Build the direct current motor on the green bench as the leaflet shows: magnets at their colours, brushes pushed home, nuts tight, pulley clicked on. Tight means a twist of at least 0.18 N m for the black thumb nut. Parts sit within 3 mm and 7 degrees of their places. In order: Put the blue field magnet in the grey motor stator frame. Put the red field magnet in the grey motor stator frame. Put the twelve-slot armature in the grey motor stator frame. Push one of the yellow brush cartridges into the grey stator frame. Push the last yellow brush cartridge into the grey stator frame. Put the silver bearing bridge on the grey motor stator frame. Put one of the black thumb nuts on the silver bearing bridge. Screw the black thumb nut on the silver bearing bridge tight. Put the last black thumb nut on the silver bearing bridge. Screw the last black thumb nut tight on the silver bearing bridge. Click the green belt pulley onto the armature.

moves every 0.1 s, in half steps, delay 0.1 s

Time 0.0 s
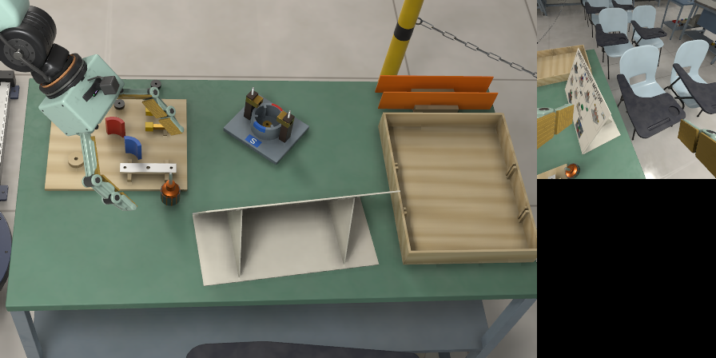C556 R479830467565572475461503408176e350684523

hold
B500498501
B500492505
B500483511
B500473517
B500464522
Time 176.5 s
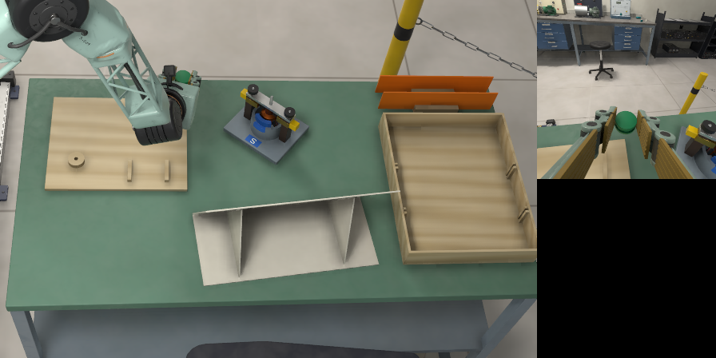C556 R488896579512555583598505483039e434742488

R616474481497514495500
R616474481497514495500
R615476483499516496500
R615480483499516496500
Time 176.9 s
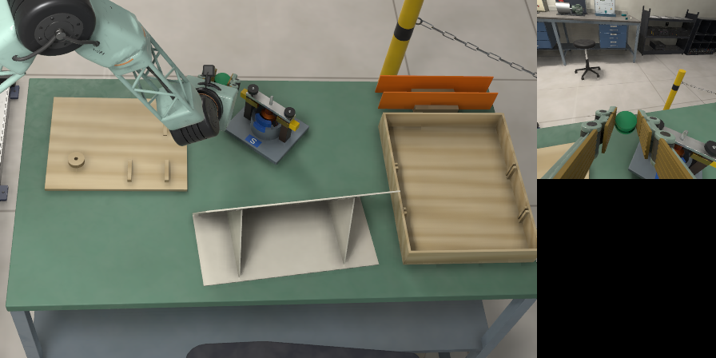C556 R512890575518556581597504475039e438743482

R613484482500514494500
R604492484501514492500
R573514488
R537530495
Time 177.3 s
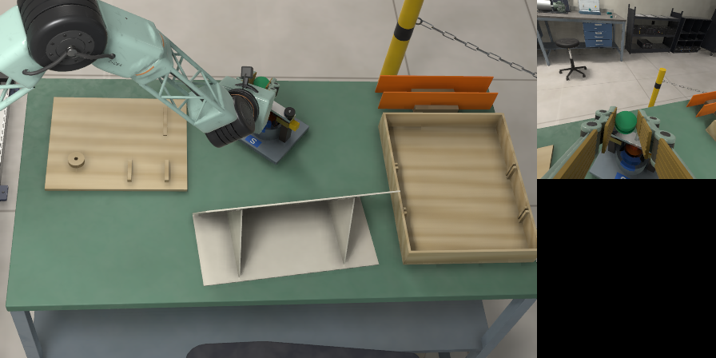C556 R535887571525557579595502468039e443748479

R512526502
hold
hold
hold
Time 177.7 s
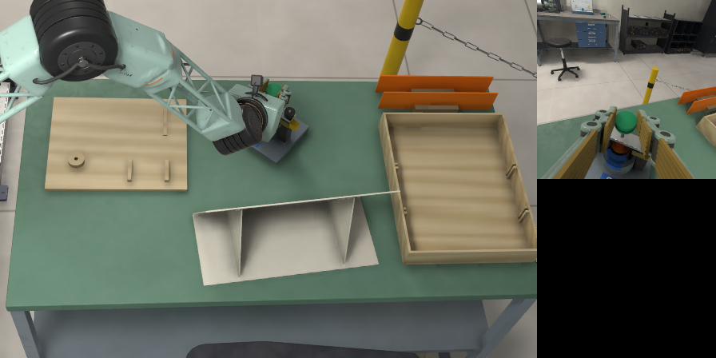C556 R540891570529555578594500465039e446753479

hold
hold
R499512502
R497522501
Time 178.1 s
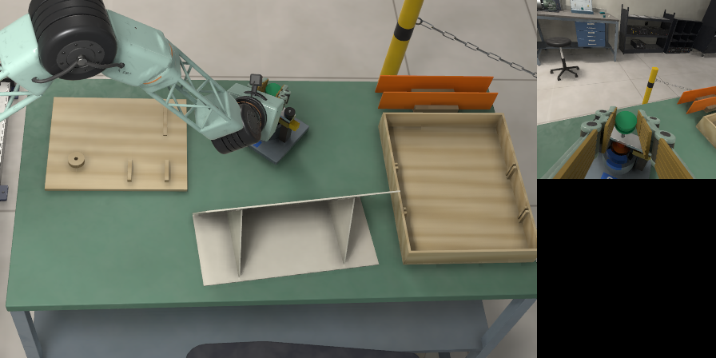C556 R540891570529555578594500465039e446752479

R499528502500502500500
R500524500
R500520500
R500518500
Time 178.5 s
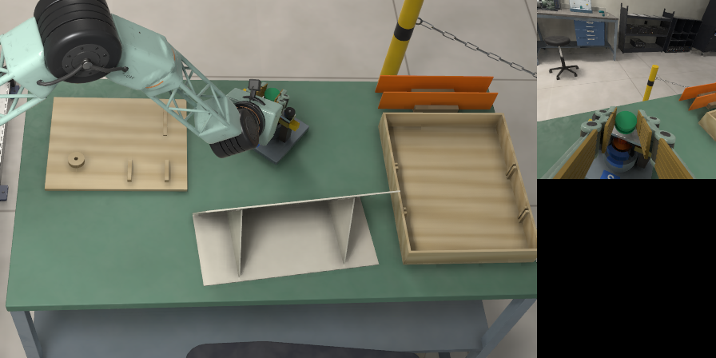C556 R540896571529555578594500465039e447755480

hold
R500508500497500501500
R500504500
R498500499
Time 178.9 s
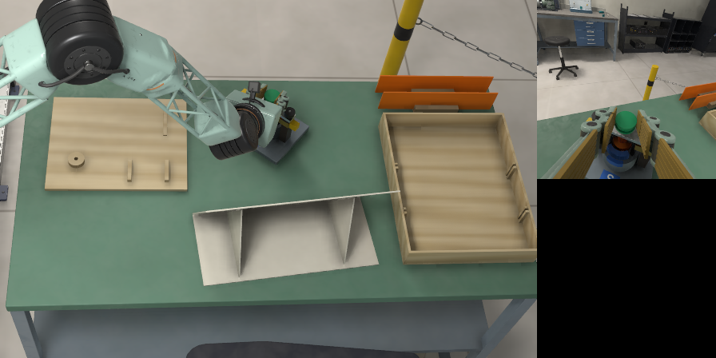C556 R540897571529555578594500465039e448756480

R500496500
R500492500
hold
hold
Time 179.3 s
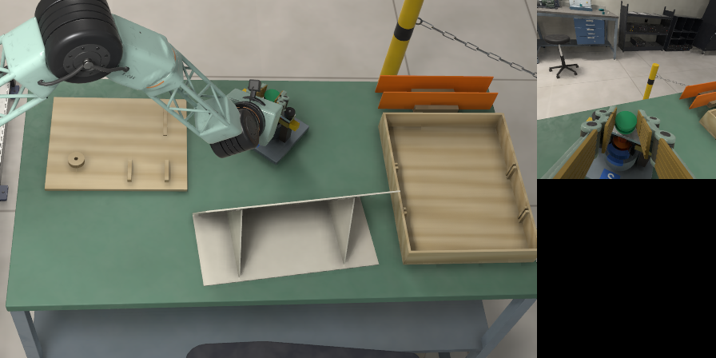C556 R540897571529556577594500465039e447756480

hold
hold
R500500500
R500504500
hold
